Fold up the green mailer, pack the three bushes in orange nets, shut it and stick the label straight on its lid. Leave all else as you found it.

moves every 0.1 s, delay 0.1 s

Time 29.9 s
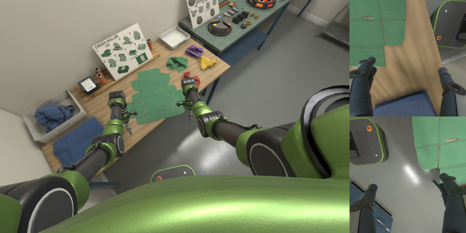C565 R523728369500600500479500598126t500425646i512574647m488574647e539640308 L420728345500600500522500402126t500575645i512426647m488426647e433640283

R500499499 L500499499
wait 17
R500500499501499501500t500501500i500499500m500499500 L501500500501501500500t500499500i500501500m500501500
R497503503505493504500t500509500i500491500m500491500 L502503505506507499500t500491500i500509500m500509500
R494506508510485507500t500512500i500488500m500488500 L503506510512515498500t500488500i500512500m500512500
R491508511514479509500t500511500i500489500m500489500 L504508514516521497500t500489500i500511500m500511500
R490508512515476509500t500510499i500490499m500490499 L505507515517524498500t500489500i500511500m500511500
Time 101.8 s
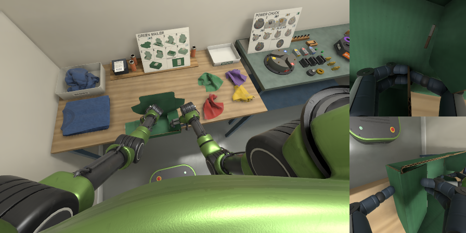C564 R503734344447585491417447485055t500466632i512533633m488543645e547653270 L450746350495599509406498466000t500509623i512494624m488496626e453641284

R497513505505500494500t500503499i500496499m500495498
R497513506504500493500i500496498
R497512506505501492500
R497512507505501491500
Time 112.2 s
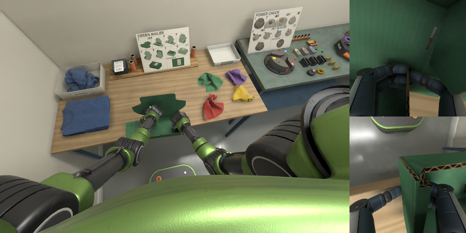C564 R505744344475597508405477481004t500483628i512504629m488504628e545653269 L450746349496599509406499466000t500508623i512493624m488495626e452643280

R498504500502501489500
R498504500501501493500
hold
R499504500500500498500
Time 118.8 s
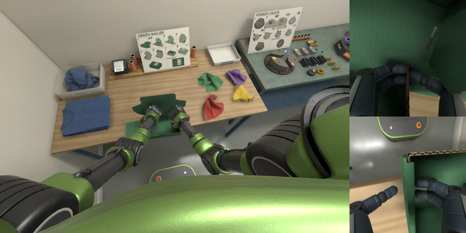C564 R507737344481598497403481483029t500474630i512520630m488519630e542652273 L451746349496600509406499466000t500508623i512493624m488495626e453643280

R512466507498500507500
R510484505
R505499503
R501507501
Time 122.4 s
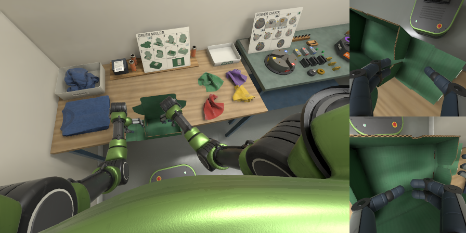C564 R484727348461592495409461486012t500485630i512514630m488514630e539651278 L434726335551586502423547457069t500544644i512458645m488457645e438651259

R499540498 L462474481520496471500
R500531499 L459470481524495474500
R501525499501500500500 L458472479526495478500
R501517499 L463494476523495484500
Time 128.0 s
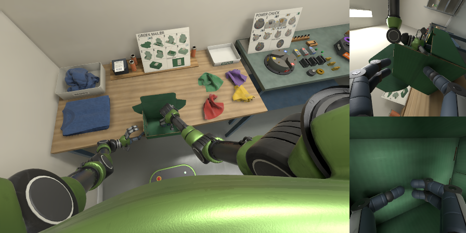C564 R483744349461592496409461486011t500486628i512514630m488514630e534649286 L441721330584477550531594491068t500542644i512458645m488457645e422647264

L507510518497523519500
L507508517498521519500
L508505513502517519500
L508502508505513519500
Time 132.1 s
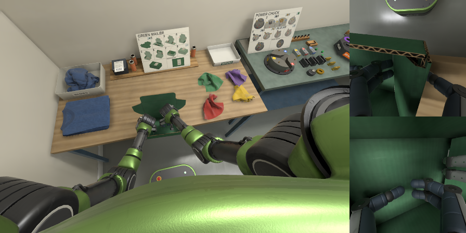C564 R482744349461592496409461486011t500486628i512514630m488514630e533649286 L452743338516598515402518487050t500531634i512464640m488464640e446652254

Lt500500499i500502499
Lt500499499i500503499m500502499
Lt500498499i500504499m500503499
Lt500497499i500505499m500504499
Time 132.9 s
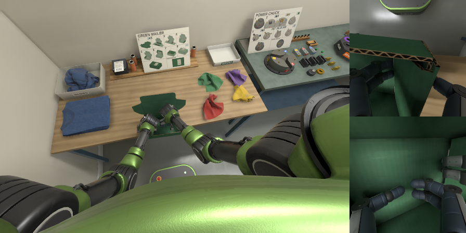C564 R482744349461592496409461486011t500486628i512514630m488514630e533649286 L452743337509599514402511487045t500528631i512465638m488467638e446652256

L499501501t500493495m500507492
Lt500491496i500507496m500507496
Lt500490497i500507499
Lt500490496
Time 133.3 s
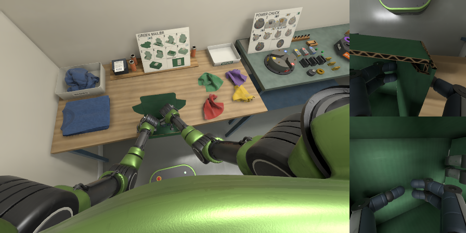C564 R482744349461592496409461486011t500486628i512514630m488514630e533649285 L452744337509599514402511486033t500524627i512473630m488474630e447652256

L501500501t500490496i500506499m500504499
L500501501t500489495i500506498m500505499
L500501501t500488495
L500501501t500488494i500507498m500505499
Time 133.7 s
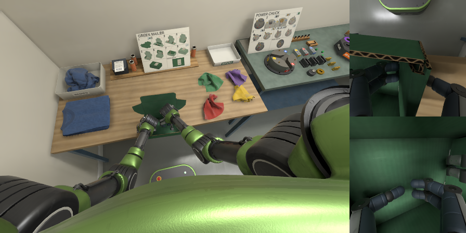C564 R483744349461592496409461486011t500486628i512514630m488514630e534649285 L451744337509599514402511486025t500520627i512477630m488478629e447652256

L500501501500500498500t500488494m500506499
L499501501500501495500t500488493i500508497m500507499
L499501500501501492500t500487493i500509497
L499500500501501490500i500509497m500508499
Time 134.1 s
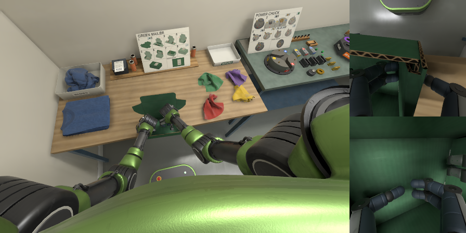C564 R482744349461592496409461486011t500486628i512514630m488514630e533649286 L451744337511598514402513487024t500519627i512477630m488478630e446652255

L499499500502502489500t500487493i500510497m500509498
L499499500502502489500
L499499500502502488500t500487492i500512495m500510496
L498498500502501488500
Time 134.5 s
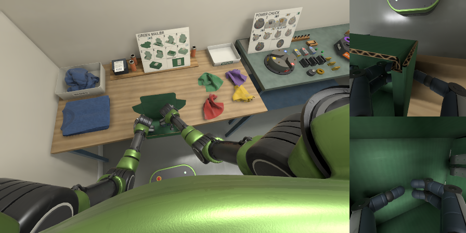C564 R482744349461592496409461486011t500486628i512514630m488514630e533649285 L450744337523596516404525489021t500516626i512477632m488478631e444652252

L498498500501501489500
L498498500501501490500t500488493i500512494m500511496
L499497500501501493500
hold
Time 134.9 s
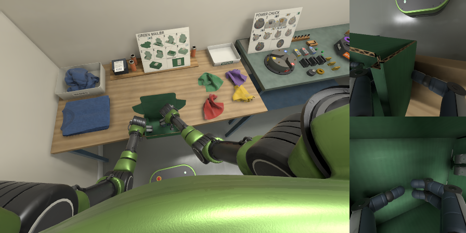C564 R482744349461592496409461486011t500486628i512514630m488514630e533649285 L450744337534592517407536490016t500513625i512480631m488481631e443653250

Lt500489494i500510495m500509497
hold
Lt500488494i500510496
Lm500508496
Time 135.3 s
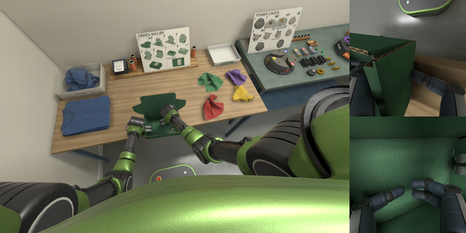C564 R483744349461592496409461486011t500486628i512514630m488514630e534649285 L450744337539591517409540491011t500512625i512483631m488484631e443653250

Lt500487493
Li500510495m500508496
hold
L502498501
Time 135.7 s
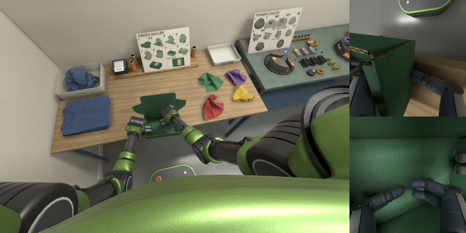C564 R483744349461592496409461486011t500486628i512514630m488514630e534649285 L450744337539591517409540491009t500511626i512485631m488485631e443653250

Lt500487492m500507497
Lt500486491i500508496m500507497
Lt500488493i500507497m500506498
Lt500495497i500503499m500502499
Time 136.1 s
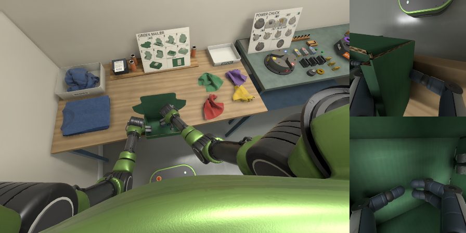C564 R483744349461592496409461486011t500486628i512514630m488514630e534649285 L450744337539591517409540491006t500510626i512487631m488487631e443653250

L503497501t500501500i500499500m500499500
L503497501500500504500t500502500i500498500m500498500
L503498501499499508500t500503499i500496499m500496499
L503499502498499511500
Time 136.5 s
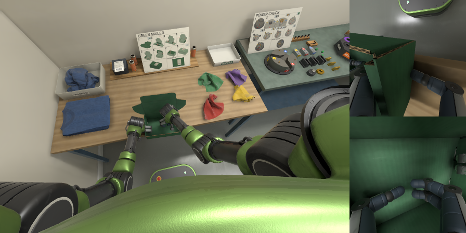C564 R483744349461592496409461486011t500486628i512514630m488514630e534649285 L450744337538591517409540491010t500513627i512486631m488486631e443653250

L503500502498498513500i500498500
L503501502498498514500m500499500
Rt500477510 L503501502498498514500
L503501502498498514500t500498499
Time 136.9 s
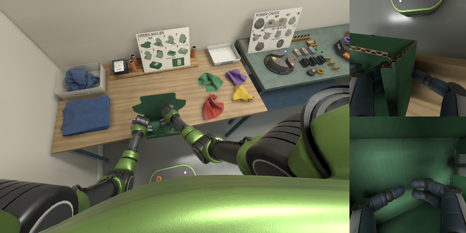C564 R482744349461592496409461486011t500486628i512514630m488514630e533649286 L450743337525595516404527489015t500516626i512483631m488483630e444653251

L503501502498499513500
L502501502498499510500t500497499
hold
Lt500496499
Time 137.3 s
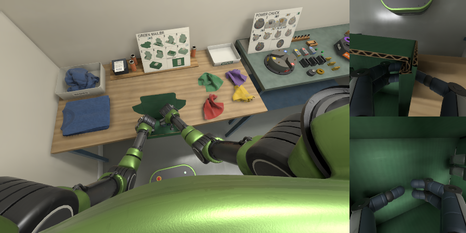C564 R482744349461592496409461486011t500486628i512514630m488514630e533649286 L450744337511598514402513487016t500516627i512483631m488483630e446652255

L502501501500500501500t500496498
Lt500495498
hold
L503500502t500502503i500505500m500505500
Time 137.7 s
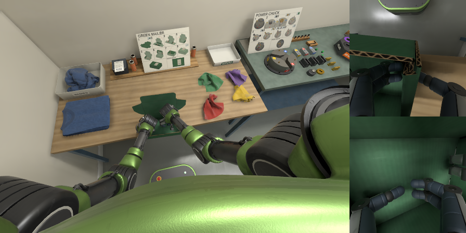C564 R482744349461592496409461486011t500486628i512514630m488514630e533649286 L450744337509599514402511486016t500516627i512483631m488483630e446652255

L505501502t500503503
Lt500503503i500505500m500505500
Li500505500m500505500
L502503501500500499500i500505500m500505500
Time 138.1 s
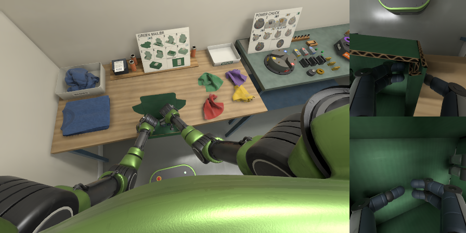C564 R482744349461592496409461486011t500486628i512514630m488514630e533649286 L450744337509599514401511486015t500519629i512487631m488487631e446652255

L501502501500501496500i500505500m500505500
L500502501500501493500i500506500m500505500
L499501501501501491500t500498499i500501499m500501500
L499500500501501489500t500494497i500503498m500502498
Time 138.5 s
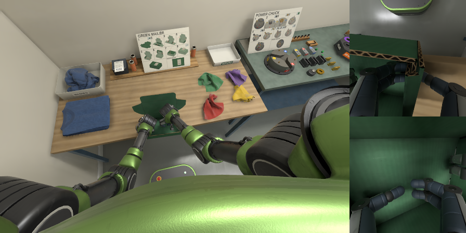C564 R482744349461592496409461486011t500486628i512514630m488514630e533649286 L451744337513598514402515487010t500520630i512494631m488493631e446652255

L499500500502501488500t500488493i500506495m500506495
L498499500502502488500t500484490i500510493m500510493
L498499500502502488500t500486491
L498498501502502488500t500487493i500510494m500509495
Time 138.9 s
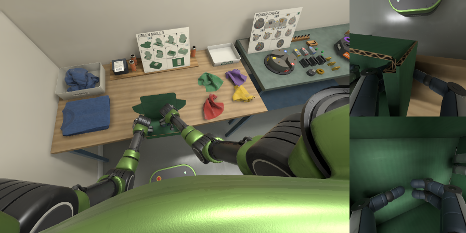C564 R482744349461592496409461486011t500486628i512514630m488514630e533649285 L450744337526595516405528489004t500516627i512495630m488495629e444652252

L498498500502501489500
L498498500502501491500m500510494
Li500511493
L499498500500500497500
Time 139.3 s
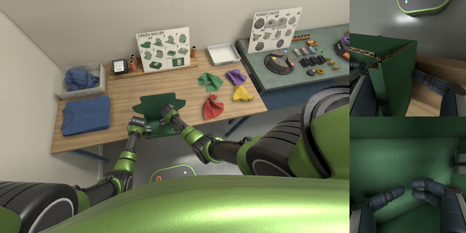C564 R482744349461592496409461486011t500486628i512514630m488514630e533649285 L450744337537591517408539491004t500515627i512494631m488494630e443653250

hold
hold
Lt500489494i500512491m500511492
hold
B503498501
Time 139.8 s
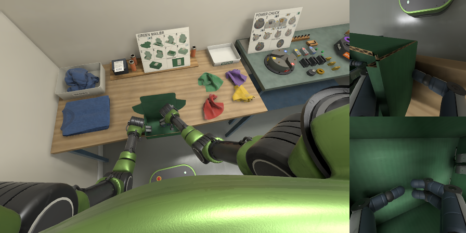C564 R482744349461592496409461486011t500486628i512514630m488514630e533649285 L450744337539591517409541491004t500515627i512494631m488494630e443653250

B511494501
B521489502
L500499504 B529484503
B537479504
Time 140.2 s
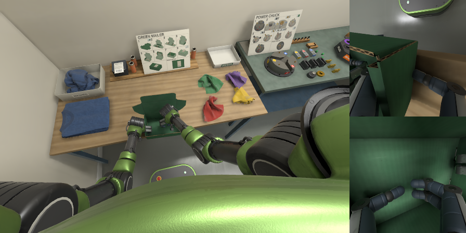C564 R483744350461592497409461486011t500486628i512514630m488514630e534649286 L451744338539590518409541491004t500515628i512494631m488494630e443653250

B544475504
B549472505
B553470506
Lt500489495i500512491m500512491 B555469506
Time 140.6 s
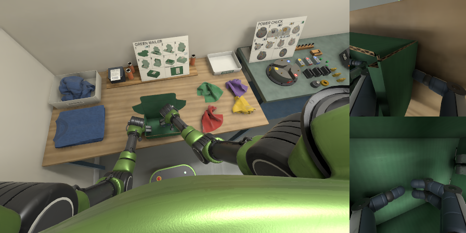C564 R482744349461592496409461486011t500486628i512514630m488514630e533649282 L450744337539591517409540491004t500515628i512494631m488494630e442653247

B556469506
B556469506
L500499501 B554470506
Rt500476510 B550472506
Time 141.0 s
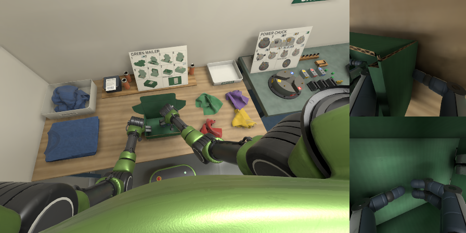C564 R482744348461592496409461486011t500486628i512514630m488514630e532649282 L450744337539591517409540491004t500516628i512494631m488494630e442653247

B545475505
B540478504
Rt500475510 B532482503
B524487503
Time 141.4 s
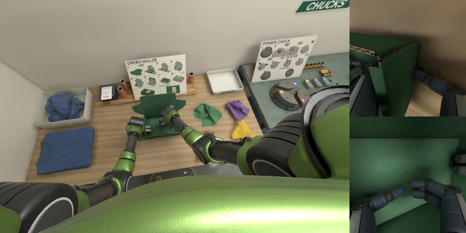C564 R482744348461592496409461486010t500487628i512514630m488514630e533649284 L450744337538591517409540491004t500516628i512494631m488494630e442653249

B514492502
B506496501
hold
hold
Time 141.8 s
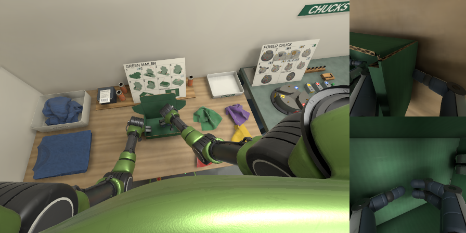C564 R482744348461592496409461486010t500487628i512514630m488514630e533649284 L450744336538591517409540491004t500516628i512494631m488494630e443653248

Rt500475510
hold
Lt500490496i500512490m500512490
hold
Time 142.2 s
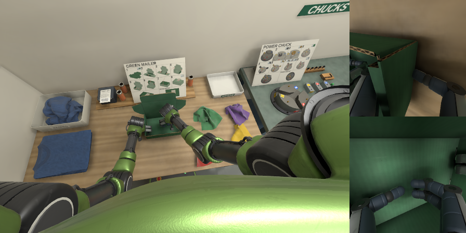C564 R482744349461592496409461486011t500486628i512514630m488514630e533649285 L450744337539591517409540491004t500516628i512494631m488494630e443653250

hold
R500500500500500500500 L501500500499499504500
L501501501499499509500
L501501501498499512500
L501501500498498514500
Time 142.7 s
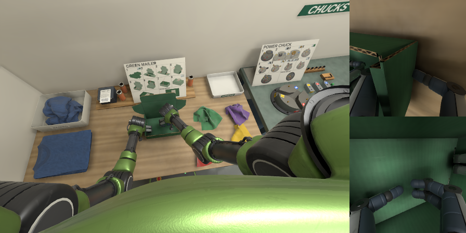C564 R482743349462592497409462486015t500482631i512514630m488514630e533649285 L450744337535592517408537490004t500516628i512494630m488494630e443653250

R503506499t500482506 L501502500497498517500
Rt500484506 L501503500497498519500
Rt500486506 L500504500498498515500
Rt500487506 L500504500499499510500
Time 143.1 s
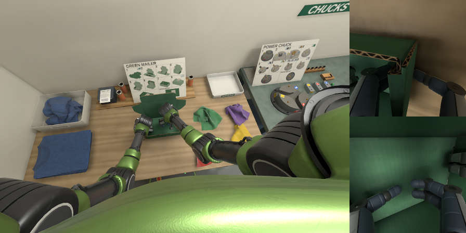C564 R482742349462592497409462486018t500479632i512514630m488514630e533649285 L450744337517597514403519488004t500516628i512495629m488495628e445652253

Rt500488505 L500504500499499506500
Rt500489505
Rt500490505 L500504499499500502500t500489495i500510494m500510494
Rt500491505
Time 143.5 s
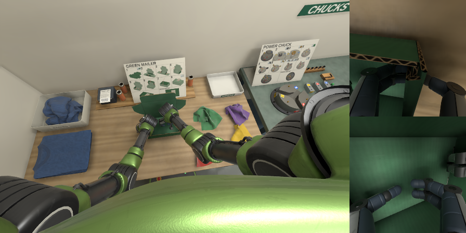C564 R481743349462592497409462486017t500480631i512514630m488514630e533649285 L449745337507599514401509486004t500516629i512495628m488495628e446652256

Rt500492505 L500504499500500500500
Rt500492505
Rt500493504
Rt500493504
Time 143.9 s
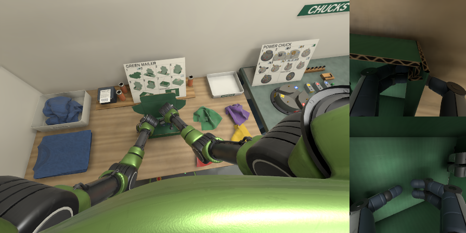C564 R482743349462592497409462486015t500482631i512514630m488514630e533649285 L449745337506599514401508486004t500516629i512495628m488495628e446652256

Rt500494504 Lt500494497i500505497m500505497
Lt500501500i500501500m500501500
Rt500495503 Lt500502500i500499500m500499500
Lt500503500i500497500m500497500
Rt500495503 Lt500503500i500496500m500496500
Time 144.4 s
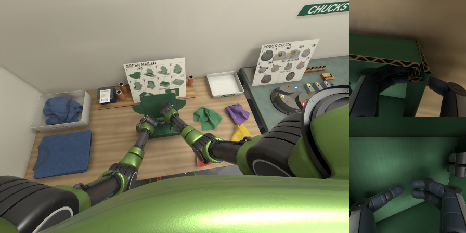C564 R482743349462592497409462486014t500483631i512514630m488514630e533649285 L449745337506599514401508486006t500518629i512495628m488495628e446652256

Lt500507501i500488501m500488501
Rt500495503 Lt500509502i500485502m500486502
Rt500496503 Lt500509502i500484502m500490502
Lt500509503i500488502
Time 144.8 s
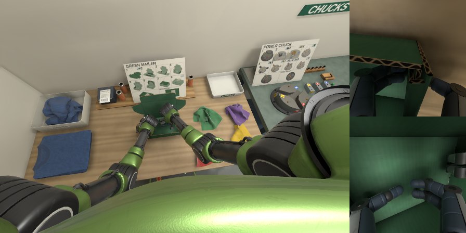C564 R482743349462592497409462486014t500483630i512514630m488514630e533649285 L449745337506599514401508486018t500521628i512486629m488485629e446652256

L499502499i500491502
Rt500496503 Lt500507503
Rt500496503 Li500497502
Li500499502
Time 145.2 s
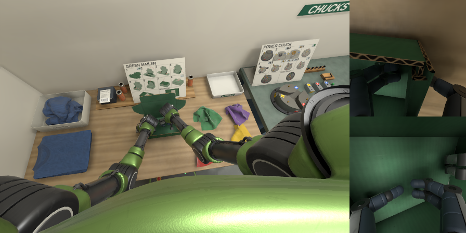C564 R482743349461592497409461486013t500484630i512514630m488514630e533649285 L449745337506599513401508486031t500526628i512474630m488480630e446652256

Rt500496503 Lt500505503i500501502
Li500502501
Rt500497502 Li500503501
Li500503501
Lt500503503i500504501
hold
Li500504500
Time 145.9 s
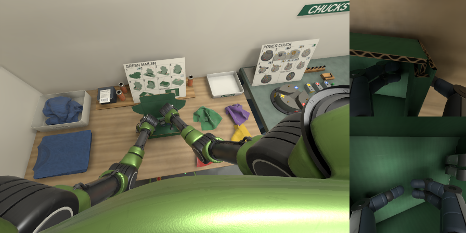C564 R482743349461592497409461486012t500485630i512514630m488514630e533649285 L449745337506599513401508486031t500527630i512477631m488480630e446652256

Li500504500
Lt500503502
Lt500503502i500502500
Li500501499
L499502498498500497500
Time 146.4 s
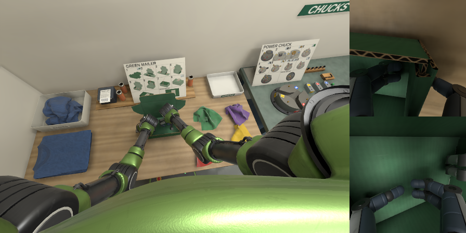C564 R482743349461592497409461486012t500485630i512514630m488514630e533649285 L449745337506599513401508486028t500526630i512481631m488480630e446652256

L498497498496501495500t500503502
L497492497493501492500i500499500
L496487497491501491500
Rt500495503 L497478497492500491500t500498499
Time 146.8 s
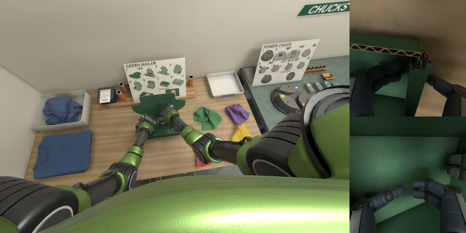C564 R482743349461592496409461486011t500486629i512514630m488514630e533649284 L449744336510599510402511486030t500528631i512481630m488480630e446651256

L499467499496500492500t500495498i500499500
L496459499499500493500t500493498
L489456501500500492500
L486465501501500493500
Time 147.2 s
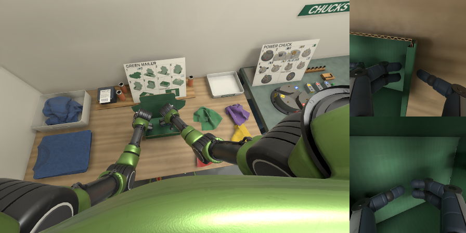C564 R482744348461592496409461486012t500485629i512514630m488514630e533649284 L449737336518598503403518485028t500525630i512481631m488480630e445652254

L489483501
L495499500500500497500
Rt500494503 L499507500
L500509500
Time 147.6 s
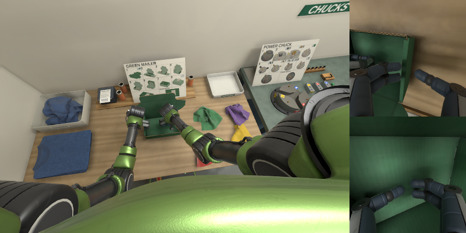C564 R482744349461592497409461486012t500485629i512514630m488514630e533649284 L445727336525597504404525485024t500521630i512480631m488480630e444652252

L500509500
L500509499m500500501
L500510499m500500501
L500510498
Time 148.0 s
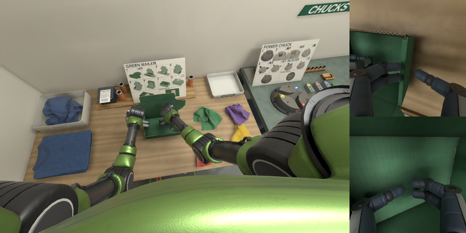C564 R482744349461592497409461486012t500485629i512514630m488514630e533649284 L445729337526596504405526485024t500521630i512480630m488480630e443652253

hold
Lm500502500
L499501499i500502500
Rt500494503
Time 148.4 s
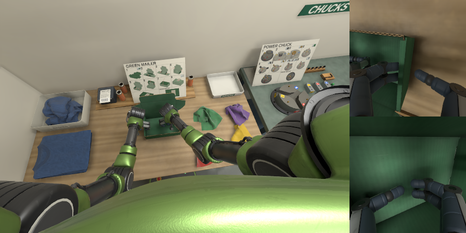C564 R482744349461592497409461486012t500485629i512514630m488514630e533649284 L445732336526596504405526485026t500521630i512479631m488479631e443652253

hold
Li500503500m500503500
hold
Li500503499m500503499
hold
L499500499
Rt500493503 L500495499m500503499
Rt500493504 L500489499
L501484499
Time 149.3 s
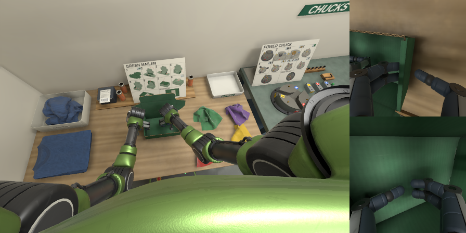C564 R482744348461592497409461486012t500485629i512514630m488514630e533649284 L445731336526597504405526485025t500521630i512480631m488480631e443652253

L500483499m500503498
L499485499i500502499
L497490499i500499500m500499500
L497498499
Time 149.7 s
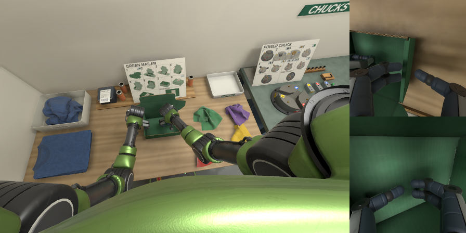C564 R482743349461592497409461486012t500485629i512514630m488514630e533649284 L445727336526597504405526485022t500521630i512482630m488482630e443652252

L498504499m500498501
L499508499
L500509500
L500510500
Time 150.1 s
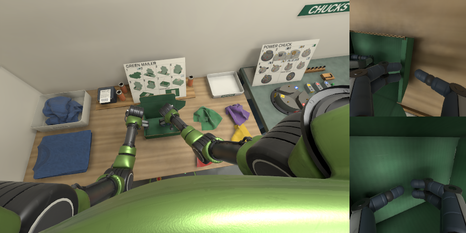C564 R482743349461592497409461486012t500485629i512514630m488514630e533649284 L444727336526597504405526485024t500521630i512480630m488481630e443652252

L500511499
L500513499i500499502m500499502
L500515499
Li500499504
